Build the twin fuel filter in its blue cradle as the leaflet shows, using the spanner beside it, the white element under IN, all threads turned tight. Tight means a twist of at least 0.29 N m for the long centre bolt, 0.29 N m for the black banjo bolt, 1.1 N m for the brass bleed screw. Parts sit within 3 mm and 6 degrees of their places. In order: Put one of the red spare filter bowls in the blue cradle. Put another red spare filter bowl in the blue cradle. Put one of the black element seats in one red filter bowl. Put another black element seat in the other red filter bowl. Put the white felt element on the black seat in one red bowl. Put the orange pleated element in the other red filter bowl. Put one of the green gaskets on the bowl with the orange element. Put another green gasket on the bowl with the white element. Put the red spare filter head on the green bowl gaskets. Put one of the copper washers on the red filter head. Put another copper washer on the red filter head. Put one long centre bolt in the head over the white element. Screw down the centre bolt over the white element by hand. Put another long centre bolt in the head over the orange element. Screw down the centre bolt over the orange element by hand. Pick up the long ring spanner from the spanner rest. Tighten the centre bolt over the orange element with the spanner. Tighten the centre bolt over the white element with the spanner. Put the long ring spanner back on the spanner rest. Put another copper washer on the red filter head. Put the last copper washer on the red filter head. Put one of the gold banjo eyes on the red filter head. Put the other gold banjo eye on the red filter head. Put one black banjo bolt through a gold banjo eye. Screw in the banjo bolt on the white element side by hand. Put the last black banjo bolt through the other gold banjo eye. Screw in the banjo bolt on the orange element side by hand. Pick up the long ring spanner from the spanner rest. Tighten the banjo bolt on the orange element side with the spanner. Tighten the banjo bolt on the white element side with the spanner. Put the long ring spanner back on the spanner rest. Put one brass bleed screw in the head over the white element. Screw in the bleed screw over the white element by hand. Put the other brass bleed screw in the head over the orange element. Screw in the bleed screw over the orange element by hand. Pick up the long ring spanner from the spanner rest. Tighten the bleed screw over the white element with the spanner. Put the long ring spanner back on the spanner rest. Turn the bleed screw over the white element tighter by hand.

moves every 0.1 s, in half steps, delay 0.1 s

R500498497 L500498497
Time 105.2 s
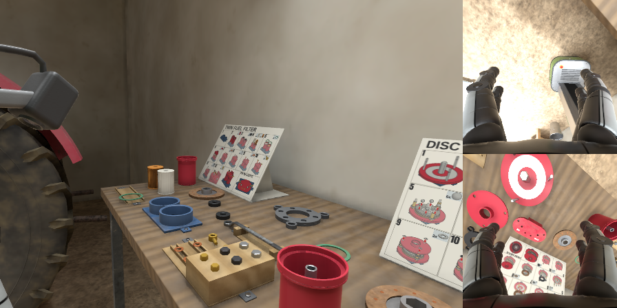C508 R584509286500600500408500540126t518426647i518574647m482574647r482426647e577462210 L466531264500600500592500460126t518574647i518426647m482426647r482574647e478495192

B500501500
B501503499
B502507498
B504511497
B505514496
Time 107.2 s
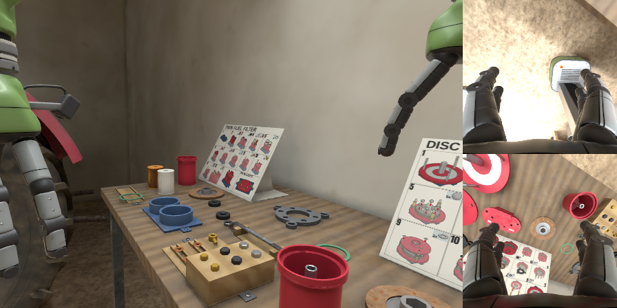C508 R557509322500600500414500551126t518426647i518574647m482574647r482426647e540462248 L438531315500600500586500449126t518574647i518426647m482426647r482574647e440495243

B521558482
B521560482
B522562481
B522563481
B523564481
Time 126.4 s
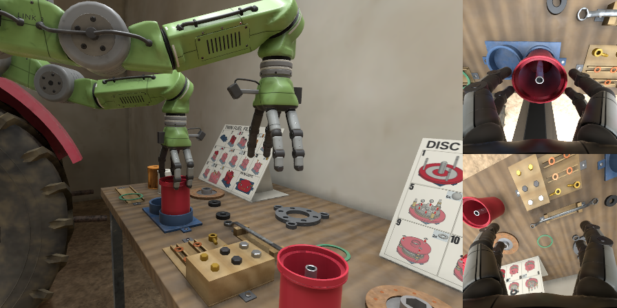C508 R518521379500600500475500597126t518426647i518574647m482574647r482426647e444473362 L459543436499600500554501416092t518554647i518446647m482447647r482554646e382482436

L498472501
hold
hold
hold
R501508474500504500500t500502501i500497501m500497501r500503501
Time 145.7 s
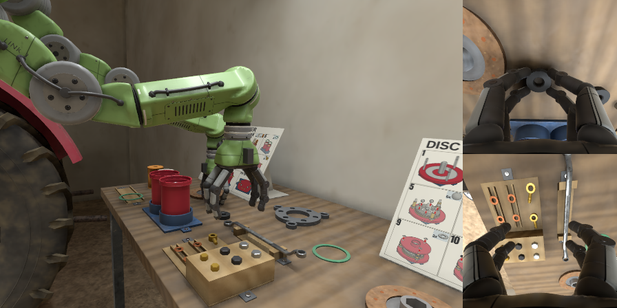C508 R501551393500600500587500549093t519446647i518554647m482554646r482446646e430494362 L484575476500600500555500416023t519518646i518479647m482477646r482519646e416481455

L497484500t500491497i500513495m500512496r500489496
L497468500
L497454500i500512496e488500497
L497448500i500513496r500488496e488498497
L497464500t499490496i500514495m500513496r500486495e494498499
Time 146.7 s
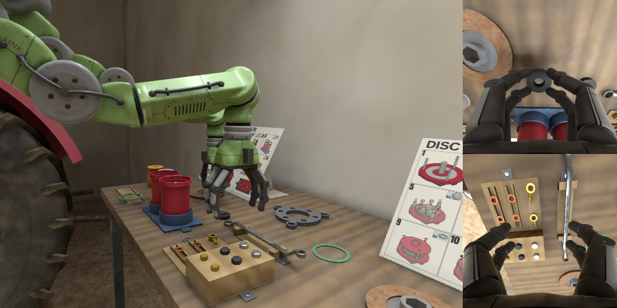C508 R501551393500600500587500549093t519446647i518554647m482554646r482446646e430494362 L484565476500600500555500416022t519517646i518479646m482478646r482519646e413481454

L484426492
L470412483t499491497m500512496r500488496
L455420476t499490496i500514495m500514495r500486495
L439434468t499489496i500516494m500515495r500485494
L430446463t499488496i500517494m500516495r500484494
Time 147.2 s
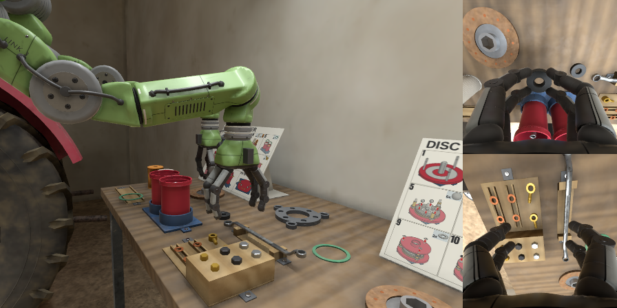C508 R501551393500600500587500549093t519446647i518554647m482554646r482446646e430494362 L477547473501600501555500416022t519517646i518480646m482478646r482519646e401481449

L423458460
L421468457e429508475
L419476455
L421482457
L425496459
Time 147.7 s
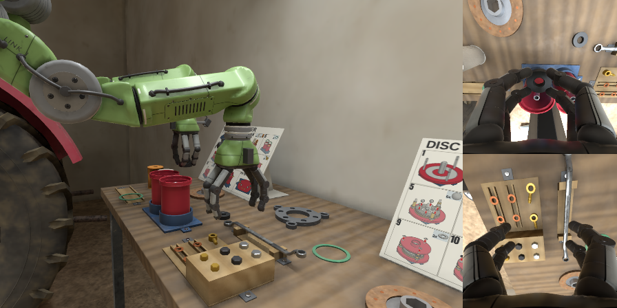C508 R501551393500600500587500549093t519446647i518554647m482554646r482446646e430494362 L458537462501600501555500416021t519517646i518480646m482478646r482518646e380482442

L434510465
L459510478
L484504492
Lt499490496i501514495m501513496r501488496
Lt499492497i501511497m501511497r501490497
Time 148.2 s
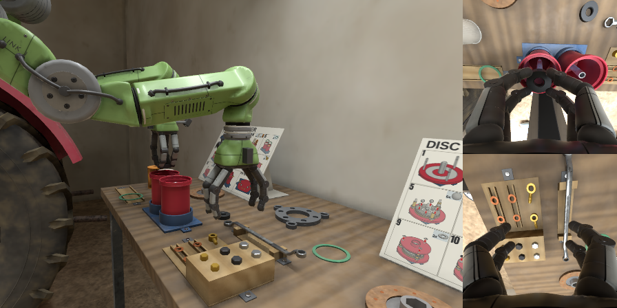C508 R501551393500600500587500549093t519446647i518554647m482554646r482446646e430494362 L447538456500600500555500416021t519517646i518480646m482478646r482518646e372483440

Lm501511497r501490497
Lm501511497r501490497
Li501512496m501511497r501490497
L496500498
hold
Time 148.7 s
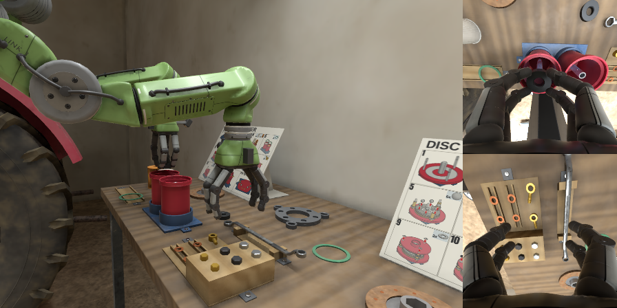C508 R501551393500600500587500549093t519446647i518554647m482554646r482446646e430494362 L447538456500600500555500416022t519517646i518479647m482478646r482519646e372483440

hold
hold
L501510502491500512500
L504518502484500522500
L508524504482500526500t500491496i501513496m501513496r501489496
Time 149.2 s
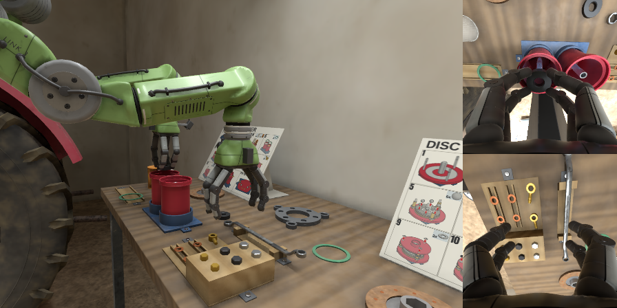C508 R501551393500600500587500549093t519446647i518554647m482554646r482446646e430494362 L447541456492600494555500416022t519517646i518479646m482477646r482519646e377481441

L507526502484500522500t500490496i501514495m501514495r501487496
L503522500490500513500t500491497i501512496m501512496r501490497
L497518500i501512496m501511497r501490497
L494510499i501512496m501511497r501490497
Li501512496m501512496r501489496
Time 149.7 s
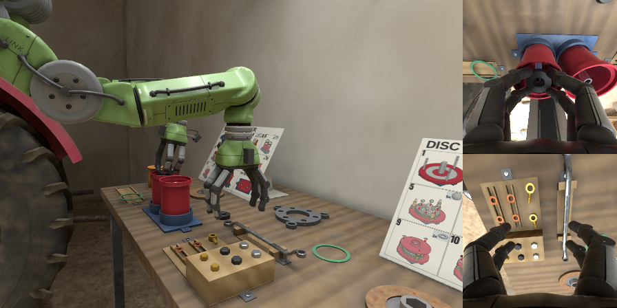C508 R501551393500600500587500549093t519446647i518554647m482554646r482446646e430494362 L448546456481597487555499416021t519517646i518480646m482478646r482519646e385480444

Lt499490496i501514495m501514495r501487495
Lt499488496i501515495m501516495r501486495
Lt499491496i501512496m501512496r501488496
Lt500497499i500504499m500504499r500496499
Lt500501500i500499500m500499500r500501500
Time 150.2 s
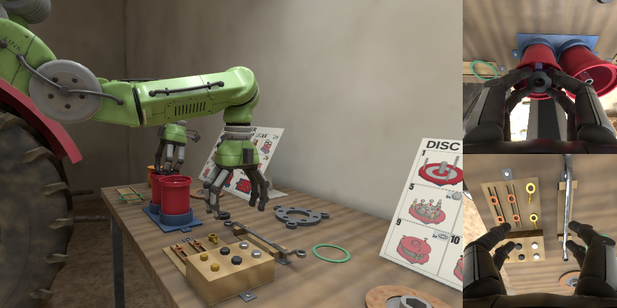C508 R501551393500600500587500549093t519446647i518554647m482554646r482446646e430494362 L448546456481597487555500416022t519517646i518480646m482478646r482519646e385480444

Lt500502500i500498500m500499500r500502500
Lt500502500i500498500m500498500r500502500
Lt500503500i500497500m500498500r500502500
Lt500509500i500493500m500495500r500506500
Lt500511501i500490501m500495500r500506500
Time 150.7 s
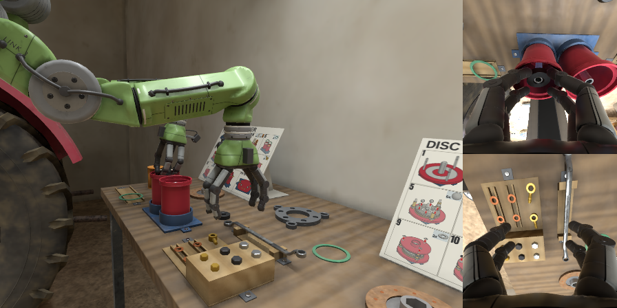C508 R501551393500600500587500549093t519446647i518554647m482554646r482446646e430494362 L448546456481597487555500416024t519519646i518479645m482474646r482522646e385480444

Lt500513501i500489501m500497500
Lt500513501i500488501m500501500
L499498498t500514502i500487502
L502484499t500515502i500486502
L502468499499502498500t500515502i500485502r500501500
